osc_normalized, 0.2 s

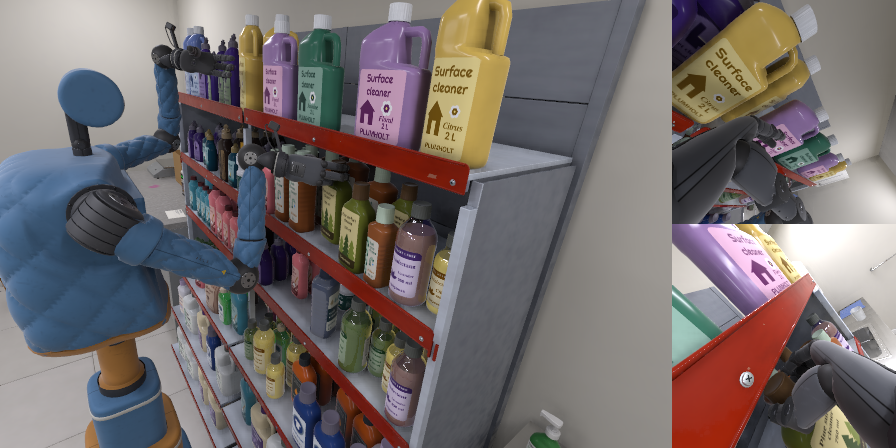R 551 -301 1595, 98 5 -19, 5 -100 -2, 34, tips 17 21 123, 26 71 125, 6 72 124, -14 42 57. L 380 135 1850, -9 -99 8, -97 11 23, 96, tips 17 13 122, 29 -106 123, 6 -107 125, -18 -107 121. Camera -11 -1023 1812, 57 73 -38, 80 -59 7

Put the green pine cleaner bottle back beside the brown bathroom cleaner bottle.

[0.072, -0.057, -0.030, -0.003, -0.012, 0.000, 0.60, 0.000, 0.000, 0.000, 0.000, 0.000, 0.000, 0.000, 0.000, 0.000, 0.000, 0.000, 0.000, 0.002, -0.002, 0.000, 0.000, 0.000, 0.000, -1.00, 0.000, 0.000, 0.000, 0.000, 0.000, 0.000, 0.000, 0.000, 0.000, 0.000, 0.000, 0.000]
